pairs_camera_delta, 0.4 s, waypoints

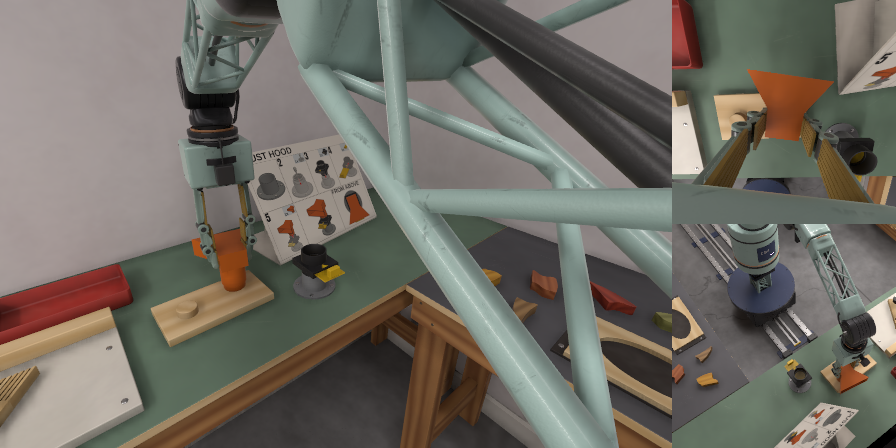R -230 59 738, -1 90 43, 86 -21 46, 57. Camera 487, 1 -90 -44

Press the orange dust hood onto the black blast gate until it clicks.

position x=+1 y=-36 z=-17 rotation rx=+0.0 ry=+2.7 rz=+1.3 grip=-10
